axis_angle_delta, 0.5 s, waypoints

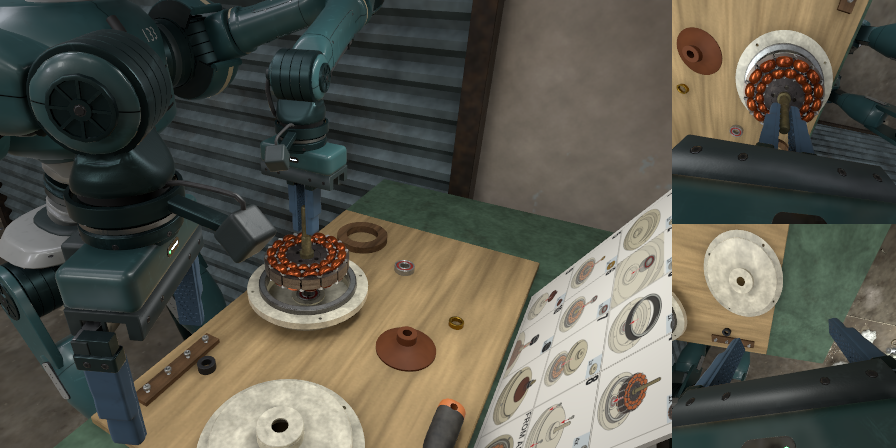R 503 -294 1039, -1 -1 -100, 43 -90 1, 110. L 411 40 975, 1 0 -100, -100 -1 -1, 12. Base. Camera 759 -464 1318, -44 75 -49, 86 51 0

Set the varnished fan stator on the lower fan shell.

right position: -0.1 0.0 0.0
left position: 0.0 -0.1 -1.9; gripper: 0.0
